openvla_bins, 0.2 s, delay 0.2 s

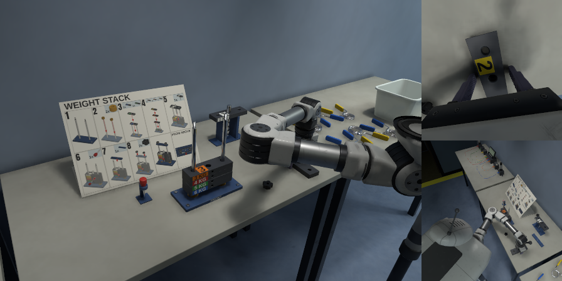R 328 83 1180, -4 87 50, 86 -22 46, 72. Base. Camera 652, 4 -87 -49

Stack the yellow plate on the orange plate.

128 128 128 128 128 128 93 128 128 128
